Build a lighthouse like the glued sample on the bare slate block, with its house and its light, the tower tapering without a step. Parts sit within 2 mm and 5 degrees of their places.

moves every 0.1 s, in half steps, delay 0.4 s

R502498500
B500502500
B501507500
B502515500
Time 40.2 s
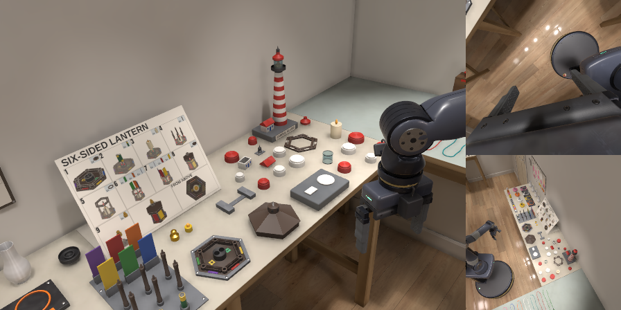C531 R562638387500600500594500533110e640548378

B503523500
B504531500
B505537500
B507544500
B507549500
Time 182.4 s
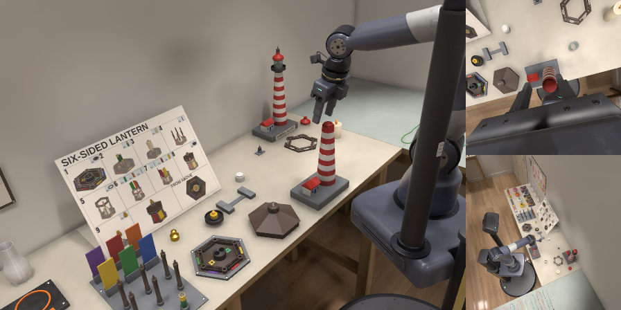C531 R552633508484597516571500570052e632548456

R420544526496494496500
R420548526496492496500
R424550524494492496500
R424554524494494496500
R426556524494494496500
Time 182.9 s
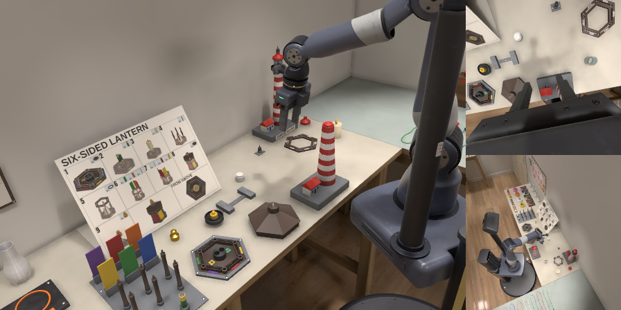C531 R529643516489599510568500574052e605547472

R428560522496492496500
R434562521496492496500
R440568519496494496500
R444576518496494496500
R457580513496494496500
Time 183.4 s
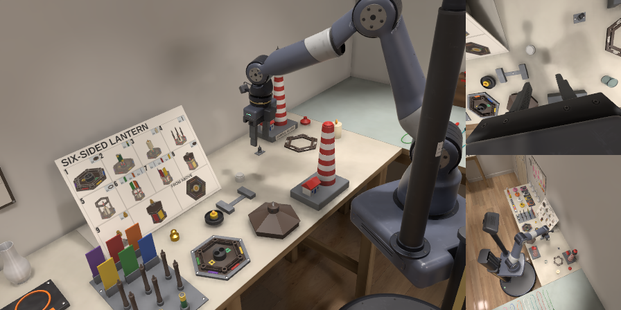C531 R507658522494600504562500578052e580557484

R471578510496494496500
R486558505
R496536502
R502516500
R504506498500500500500
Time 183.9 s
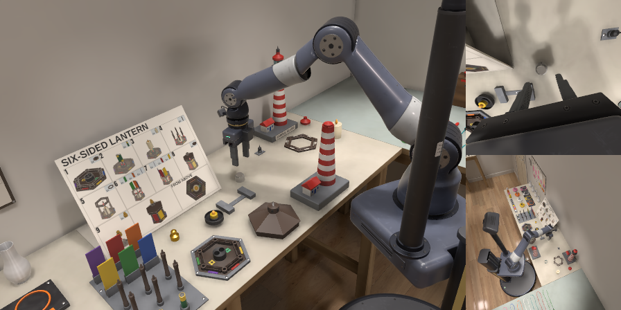C531 R492678527499600500558500582052e559574494

R502498498
hold
R502500500
R502510498
R502524498
R502532498
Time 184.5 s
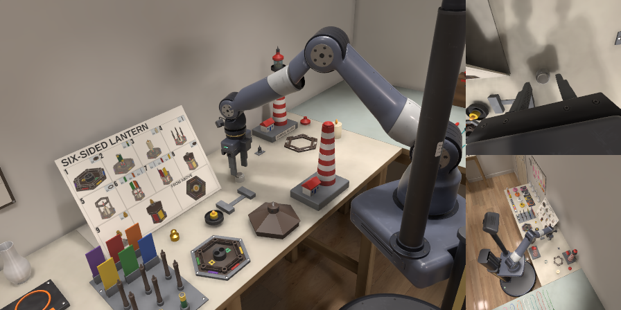C531 R491686527500600500557500582052e555580496

R502532498
R502524498
R502514500
R502506500
hold
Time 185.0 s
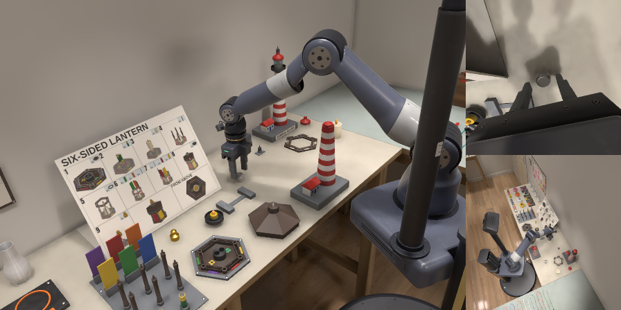C531 R491690527500600500557500582052e553582497

hold
hold
hold
R504498498
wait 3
R502498498500500500471
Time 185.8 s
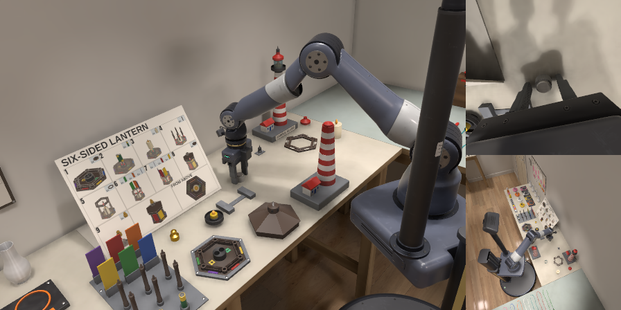C531 R491694527500600500557500582052e552584497

hold
hold
hold
hold
R502498500
R502488500
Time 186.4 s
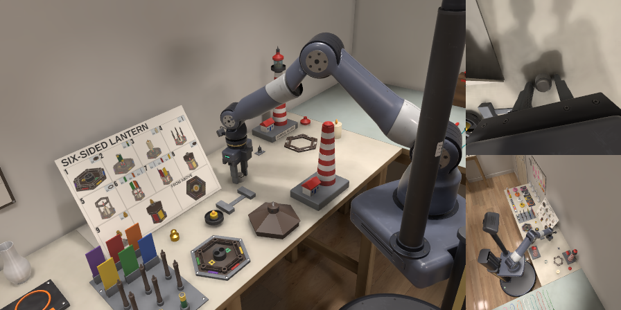C531 R491694527500600500557500582040e552584497

R502472500
R514452495
R533432489
R551424484
R562422483
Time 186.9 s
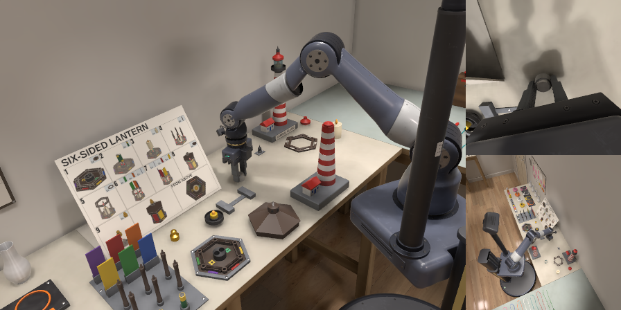C531 R491693527500600500557500582032e552583497

R566424481
R568426479
R572426478
R572428478
R572428478
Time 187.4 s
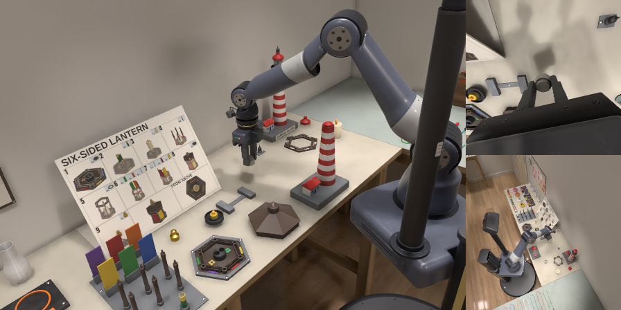C531 R502674524499600500557500582032e564570492

R572430480
R572432480
R574430478
R574432478
R576432478
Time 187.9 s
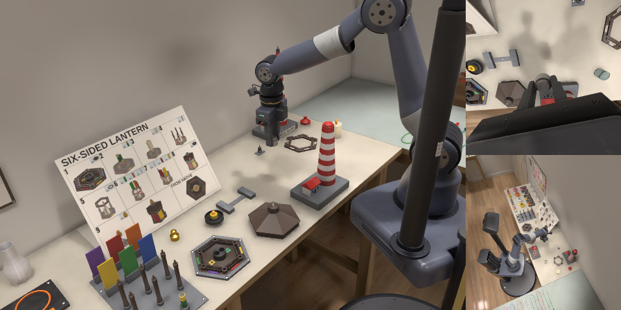C531 R521655518499600500557500582032e584555483

R576436478
R578436476
R576448478
R574464480
R555486484
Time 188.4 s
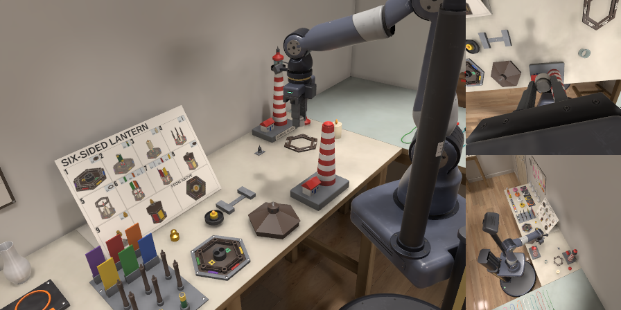C531 R541636512499600500557500582032e606547472

R529510492
R510518499
hold
R500502500
hold
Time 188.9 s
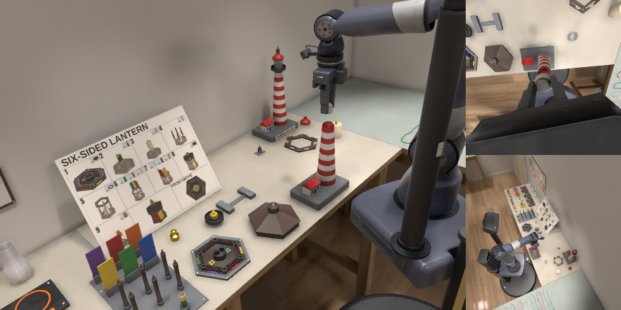C531 R558627506500600500557500582032e625547460

hold
hold
hold
R502500502
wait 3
R502512500
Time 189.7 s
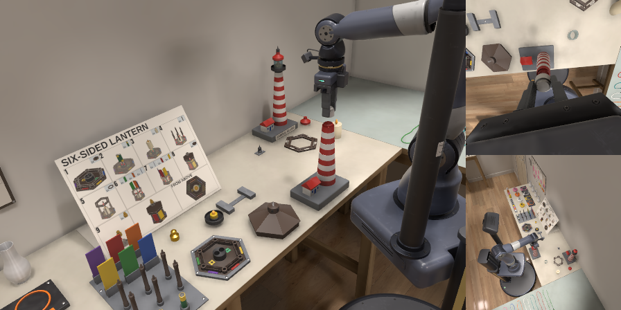C531 R559629506500600500557500582032e625547460

R502526500
R502528500
R502522500
R502516500
R502514500
R502510500
